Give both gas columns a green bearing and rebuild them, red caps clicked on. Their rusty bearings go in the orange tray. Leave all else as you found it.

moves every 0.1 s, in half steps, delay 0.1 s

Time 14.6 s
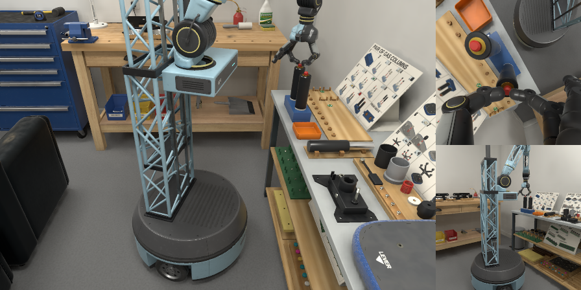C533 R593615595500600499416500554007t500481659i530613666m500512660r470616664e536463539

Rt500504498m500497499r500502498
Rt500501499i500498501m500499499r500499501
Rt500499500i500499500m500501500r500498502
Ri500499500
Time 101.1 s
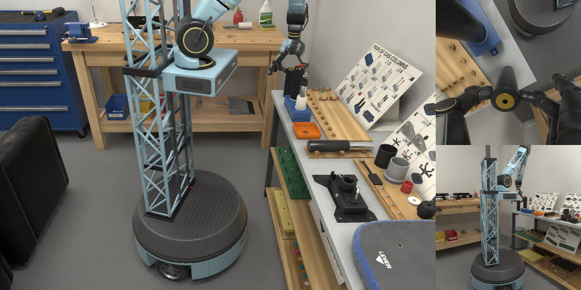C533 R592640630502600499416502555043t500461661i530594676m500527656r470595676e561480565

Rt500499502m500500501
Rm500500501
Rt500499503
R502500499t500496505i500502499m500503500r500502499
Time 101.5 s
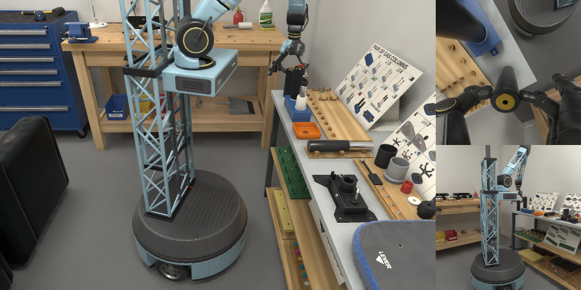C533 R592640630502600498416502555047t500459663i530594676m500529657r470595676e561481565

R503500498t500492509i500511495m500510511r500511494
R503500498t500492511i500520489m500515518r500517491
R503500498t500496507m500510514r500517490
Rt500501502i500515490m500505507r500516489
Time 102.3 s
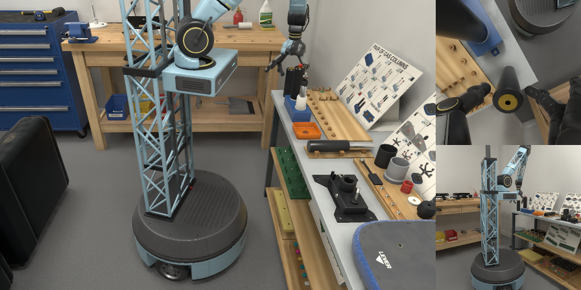C533 R593640629501600499416502555069t500452674i530622660m500544674r470622660e562481565

hold
hold
hold
hold
R500502500
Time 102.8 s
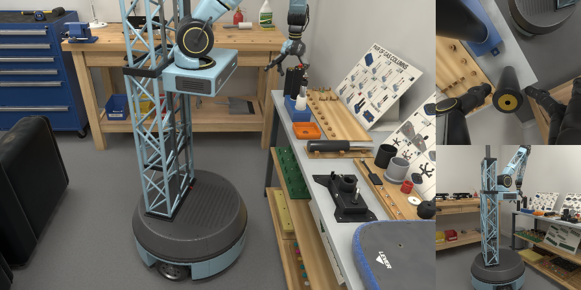C533 R593640629501600499416502555067t500453672i530624657m500544674r470625657e562481565

hold
hold
hold
hold
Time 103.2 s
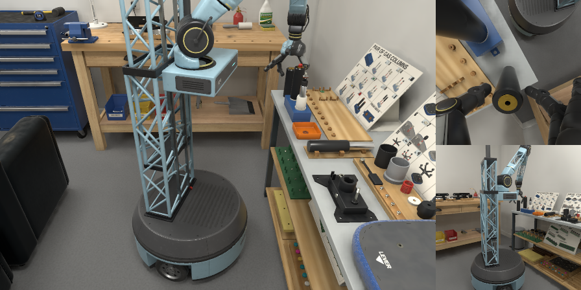C533 R593641629501600499416502555067t500453672i530624657m500544674r470625657e562481565

hold
hold
hold
R499484498t500503497m500498497
R499466498t500506491m500494491
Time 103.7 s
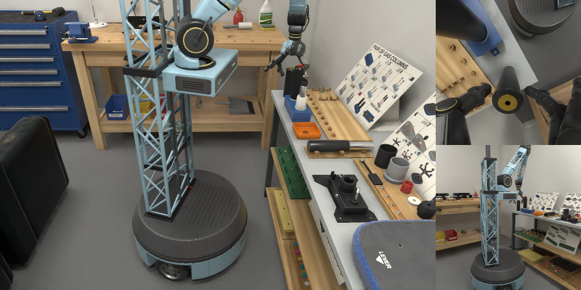C533 R593640629501600499416502555066t500454672i530624657m500543674r470625657e561480564

R499442498t500509487m500491487
R499428493t500510488m500490489
R502426473501500502500t500508493m500491494
R499434450t500505497m500490498
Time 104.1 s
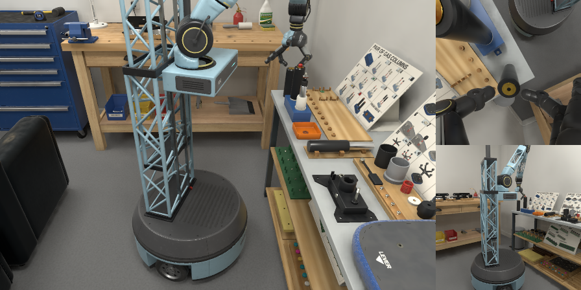C533 R593626627502600499416502555043t500466658i530624657m500532660r470625657e553473558

R500444426t500503500m500495500
R499452409t500503501m500495500
R500460398t500505501m500496500
R500468393t500502501m500499500
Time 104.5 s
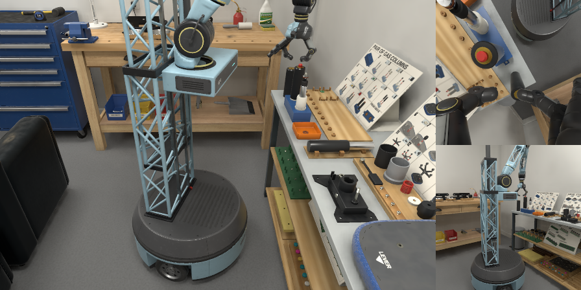C533 R593615609502600499416502554031t500470658i530624657m500525660r470625657e541465545

R501476395500500503500t500504499i500498502m500496498r500499501
R500480393t500500501i500501500m500499500r500500499
R498486392t500503500
R500490393t500503499i500499500m500495499r500499500
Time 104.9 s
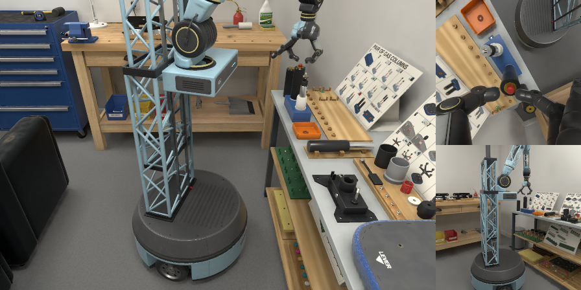C533 R593611589501600500416501554027t500472658i530625657m500523659r470623658e532461536

R501502408t500508497i500496504m500488495r500498501
R500514426501502502500t500502500i500501499m500501500r500505496
R500528454i500505496r500509492
R499536480498500501500i500504496m500507503r500509492
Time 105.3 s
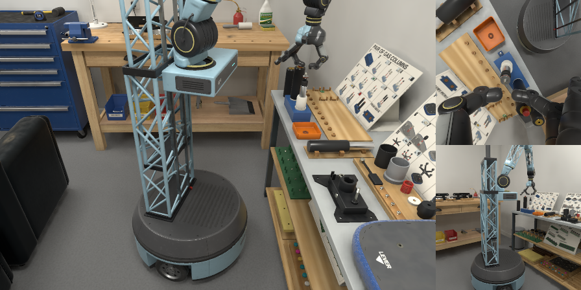C533 R594612571500600501416500555018t500477657i530622660m500518658r470619662e526459529

R500536497r500504496
R500530500i500501499
R499518498r500502498
Ri500505496r500504496
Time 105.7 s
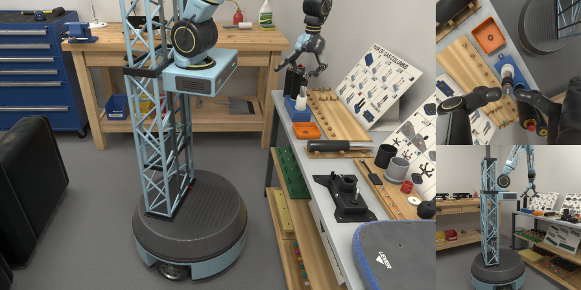C533 R594620570499600500416499555023t500476658i530622660m500522660r470622660e532462527

Ri500503497
hold
Rr500503497
Rt500502500m500499500
Rt500505500m500495500
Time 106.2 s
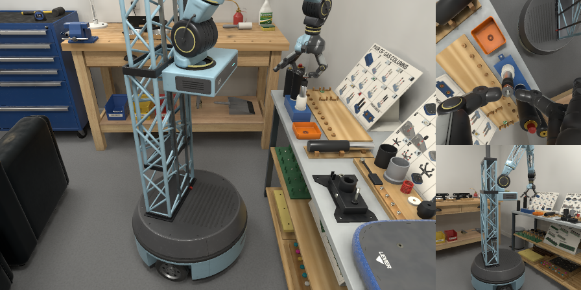C533 R594620570500600500416500555024t500475658i530625657m500522660r470622660e532462527

Rr500503497
Rt500504500m500495500
Rt500503500m500496500
Rt500499499i500499501m500498499r500503497
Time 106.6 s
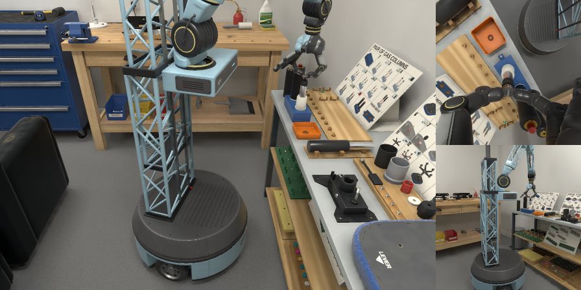C533 R594620570500600500416500555016t500479658i530625657m500518660r470621661e532462527

Rt500500499i500495505r500501499
Rt500501498i500493506m500497498r500499500
Rt500502499i500493506
R500500500i500496503r500500499
